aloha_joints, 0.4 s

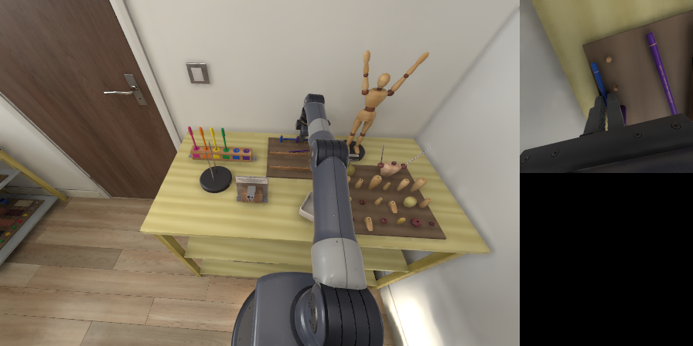R joints 1 83 7 3 78 87, 800 3 23, 20 5 -98, -98 -3 -21, 7. Torso joints 441. Base. Head 4 50. Camera 19 159 662, 64 4 -77, 7 -100 0
[0.014, 1.443, 0.128, 0.059, 1.364, 1.518, 0.06, 0.441, 0.000, 0.000, 0.000, 0.070, 0.871]

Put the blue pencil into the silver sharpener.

[0.014, 1.443, 0.130, 0.059, 1.361, 1.518, 0.00, 0.441, 0.000, 0.000, 0.000, 0.070, 0.868]
